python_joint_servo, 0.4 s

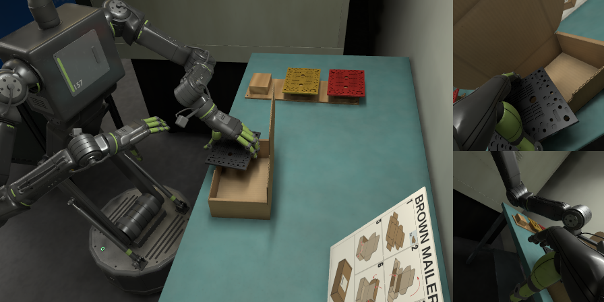R joints 25 51 -37 131 86 -47 -29, 336 -49 966, 10 47 -88, 17 86 48, 96, tips 15 -12 123, 21 101 126, 4 106 125, -12 106 121, -28 104 102. L joints 54 18 -59 96 19 -92 69, 555 47 915, 7 -6 -100, -98 -19 -5, 96, tips 16 34 109, 21 -122 114, 4 -119 116, -13 -121 113, -28 -116 94. Torso joints 432. Base. Camera 1015 -592 1690, -43 58 -69, 86 50 -11
right.servo_j([0.436, 0.898, -0.651, 2.290, 1.502, -0.816, -0.504])
right.gripper.move(0.096)
right.move_thumb(0.015, -0.012, 0.123)
right.move_index(0.021, 0.101, 0.126)
right.move_middle(0.004, 0.106, 0.125)
right.move_ring(-0.012, 0.106, 0.121)
right.move_little(-0.028, 0.104, 0.102)
left.servo_j([0.946, 0.306, -1.032, 1.683, 0.330, -1.605, 1.197])
left.gripper.move(0.096)
left.move_thumb(0.016, 0.034, 0.109)
left.move_index(0.021, -0.122, 0.114)
left.move_middle(0.004, -0.119, 0.116)
left.move_ring(-0.013, -0.121, 0.113)
left.move_little(-0.028, -0.116, 0.094)
torso.move(0.432)
base.move(0.000, 0.000, 0.000)

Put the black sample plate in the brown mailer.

right.servo_j([0.437, 0.897, -0.652, 2.287, 1.504, -0.817, -0.505])
right.move_index(0.021, 0.106, 0.124)
right.move_middle(0.004, 0.107, 0.125)
left.servo_j([0.943, 0.306, -1.033, 1.678, 0.331, -1.601, 1.197])
left.move_thumb(0.015, 0.007, 0.122)
left.move_index(0.021, -0.104, 0.121)
left.move_middle(0.004, -0.109, 0.119)
left.move_ring(-0.012, -0.115, 0.115)
left.move_little(-0.028, -0.111, 0.097)
